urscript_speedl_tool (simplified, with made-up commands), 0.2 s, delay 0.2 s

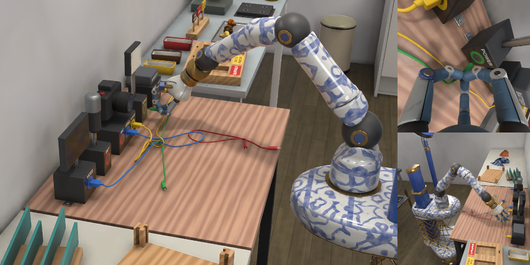R -97 943 1928, -60 78 16, -12 -29 95, 1, tips 0 -9 133, 5 3 130, -8 7 134. Base. Camera 989, 2 47 88, 100 -3 0

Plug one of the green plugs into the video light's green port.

speedl(in_tool([0.014, 0.004, 0.021, -0.06, 0.09, 0.03]), a=5)
rq_move(255)
set_thumb([0.000, 0.005, -0.005])
set_index([-0.005, -0.005, -0.005])
set_middle([0.000, 0.000, -0.005])
set_base([0.000, 0.000, 0.00])
